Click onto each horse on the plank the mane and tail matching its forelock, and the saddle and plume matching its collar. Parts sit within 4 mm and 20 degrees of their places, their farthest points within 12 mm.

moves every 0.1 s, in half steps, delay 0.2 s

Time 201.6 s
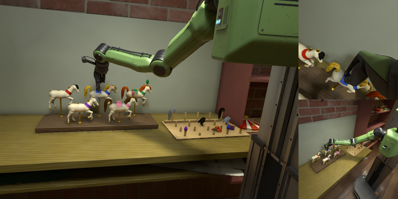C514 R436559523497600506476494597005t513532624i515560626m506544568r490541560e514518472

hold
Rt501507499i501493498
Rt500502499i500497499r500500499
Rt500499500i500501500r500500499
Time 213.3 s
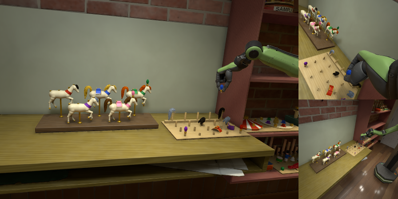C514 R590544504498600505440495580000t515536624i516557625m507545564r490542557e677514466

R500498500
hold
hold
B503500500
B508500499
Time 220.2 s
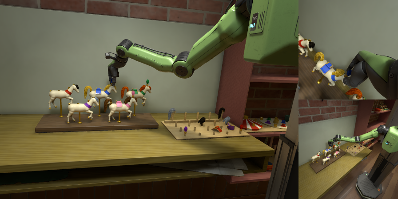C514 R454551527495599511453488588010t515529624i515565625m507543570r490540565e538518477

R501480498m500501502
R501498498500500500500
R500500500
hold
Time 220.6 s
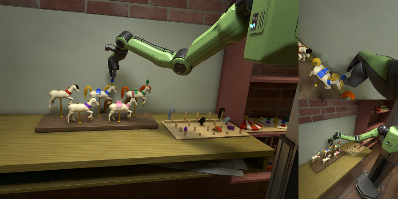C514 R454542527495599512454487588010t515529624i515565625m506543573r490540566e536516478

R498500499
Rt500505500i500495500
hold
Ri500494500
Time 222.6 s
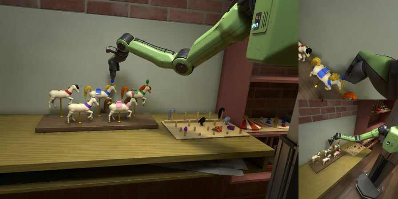C514 R453544528493599513454485588000t514537625i517548625m506544569r490541561e537516478

R503492500
Ri501493497m500500499
hold
R501496498500500500500i501495498
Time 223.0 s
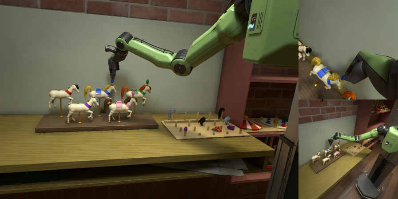C514 R454543528495599512454487588000t514538625i517548625m506544569r490541561e537516478

R498496499t502510497
R497480497t502501500i500503501m500500501r500499501
R502462488500502500500t501484501i498520502m500500504r500499503
R515462460498508506500t501476501i498529501m500500506r500499505
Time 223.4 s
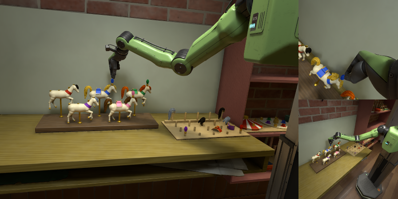C514 R454542528496599512454487588000t514539624i517550625m506544568r490541561e537516478

R528478429494514511500t500474500i499524500
R535492412490518515500i499517498
R533498413489518517500t500492499
R526502428490514512500
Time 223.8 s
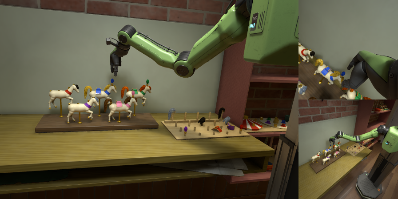C514 R458536518491599510461487591030t515516625i515577626m506544574r490540566e539518478

R518502450492508509500i500502500
R507502472495504506500
hold
hold
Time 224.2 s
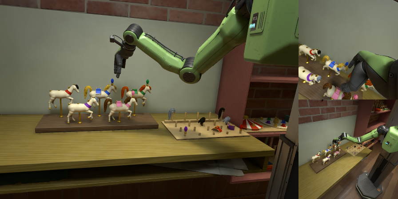C514 R462535504483598506470489595038t515511624i515583625m506544574r490540566e545523476

R500500500
hold
R500498500500500500500 B495500498
R500500500 B487500495
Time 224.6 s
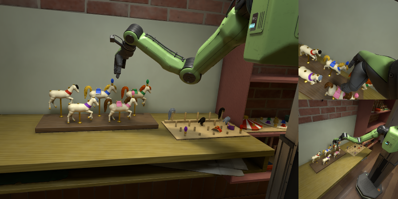C514 R462536504482598505471490595038t515511624i515583625m506544574r490540566e545524476

B477500492
B468500488
B458501485
B450501482
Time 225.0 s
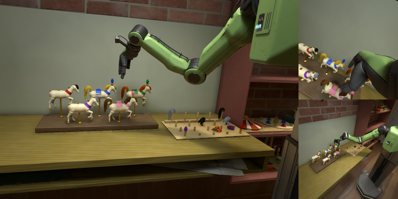C514 R470536506483598505472490596038t515511624i515583625m506544574r490540566e551524476

B444501482
B439501481
R503498500 B434501478
B431501476
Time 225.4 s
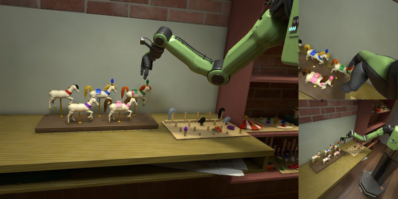C514 R499536510483598506477490597038t515511624i515583625m506544574r490540566e576524476

B429502475
B428502475
B428502476
B431501478
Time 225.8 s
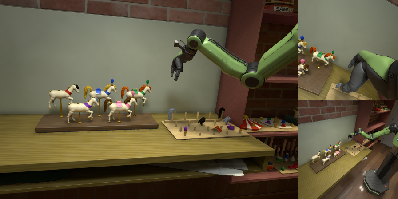C514 R537536514483598508485490598038t515511624i515583625m506544574r490540566e611524475

B435501478
B439501480
B445501481
R498500499 B452501484
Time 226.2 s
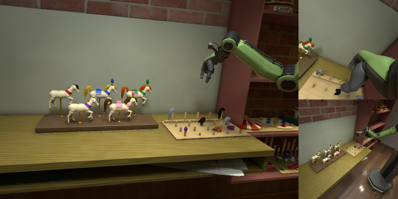C514 R575536514483598509491490599038t515511624i515583625m506544574r490540566e646524470

B460501486
B469501489
B479500494
B488500497
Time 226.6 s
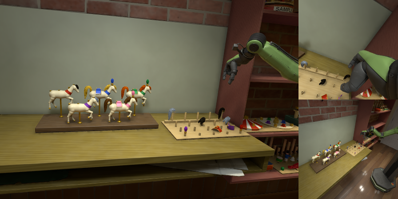C514 R601535513484598510496490599038t515511624i515583625m506544574r490540566e672524466

hold
hold
hold
R500500500
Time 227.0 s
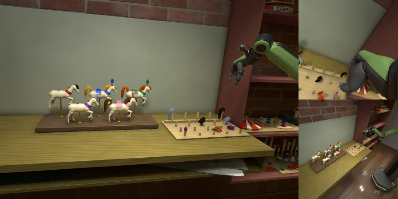C514 R606535512484598510496490599038t515511624i515583625m506544574r490540566e679524464

hold
hold
hold
hold
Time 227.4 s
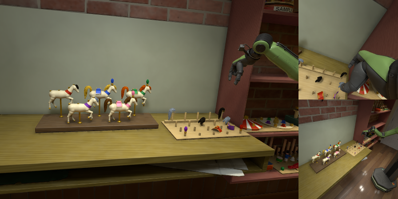C514 R606536513484598510496490599038t515511624i515583625m506544574r490540566e678524464

R503518508500498496500
R508538517500496491500
R512560527499494488500
R514574533500492487500
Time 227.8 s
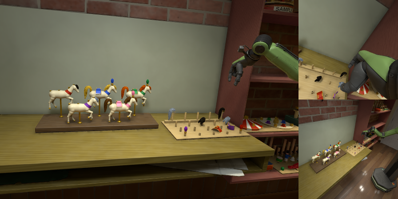C514 R606538514486599509495490599038t515511624i515583625m506544574r490540566e679524464

R515584538500490487500
R517588539500488487500
R517588539501488489500
R518586537502490492500
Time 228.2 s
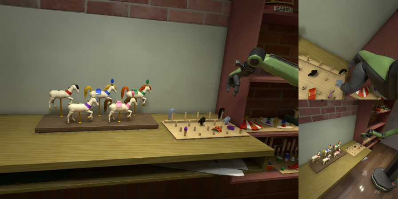C514 R609552520494599508489491599038t515511624i515583625m506544574r490540566e681526463

R518584537501490494500
R517578534502490496500
R512558526503492499500
R510536516502494501500
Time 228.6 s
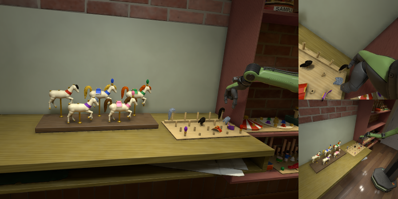C514 R613570528500600508481492598038t515511624i515583625m506544574r490540566e682527462

R505518509
R503508503
R501502503500500500500
hold
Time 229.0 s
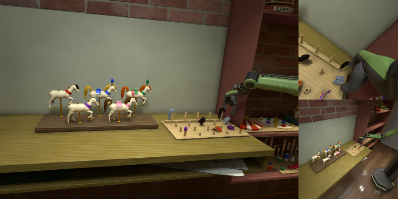C514 R615580532500600509476492597038t515511624i515583625m506544574r490540566e682527462

hold
hold
R500518500500498500500t500504500i500495500
R502538501497496501500t500505500
R502550501t500505500i500495500
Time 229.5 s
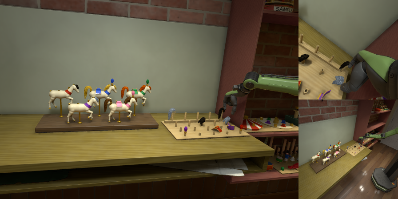C514 R615580532501600509477492597038t515511624i515583625m506544574r490540566e682527462

R502550501497498503500t500504500i500495500
R500538500t500504500i500495500
R500524500i500495500
R500508500500500500500t500504500i500495500
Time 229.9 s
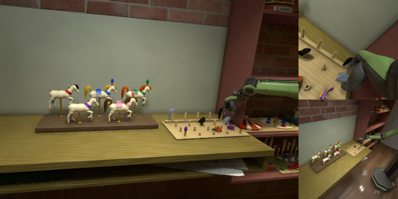C514 R615589533500600507475493596030t515516624i515577625m506544574r490540566e679528460

Rt500504500i500495500
R500500500500500500500t500504500i500495500
R500500500t500504500i500495500
Rt500505500i500495500
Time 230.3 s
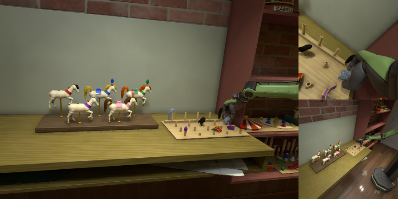C514 R615592533499600506474494596022t515520624i515571625m506544574r490540566e678528460

Rt500505500i500495500
Rt500501500i500495500
Rt500504499i500496499
R500498500t500509497i501491497m500500497r500500498
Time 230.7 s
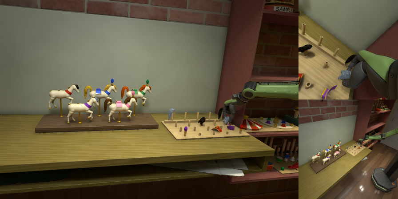C514 R615592533499600506474494596016t515524625i515566626m506544574r490540566e678528460

R500490500t501514496i502488496r500500497
R500480500503500499500t501513497m500500497
R500468500503502499500t501513497m500500497r500500497
R499458497503504499500i502489497m500500497r500500497
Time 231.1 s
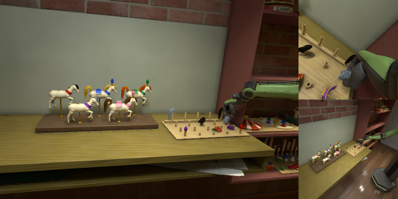C514 R615591533499600506474494596014t515525624i515564625m506544572r490540564e678528460

R500440485503508499500m500500497
R502426468501514503500m500500497r500501497
R505420447498520508500
R506422430497526512500m500500497r500501497
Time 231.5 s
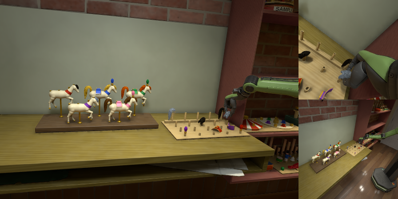C514 R615583532500600508477492597012t515527624i516564625m506544568r490540561e682528461

R507426422495530515500
R507430424496528518500m500500497r500501498
R506446439497522516500
R504462458497516512500
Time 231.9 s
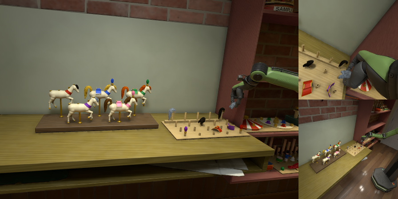C514 R616566519493599507495492600012t515527624i516564625m507544565r490542557e689529461

R501482478497510507500
hold
hold
R498500499
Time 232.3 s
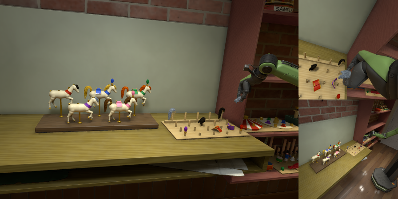C514 R617557509484598507508494600012t515527624i516564625m507544563r490542556e692530460

hold
Rt502511498m500501499r500501499
B502500501
B508500504
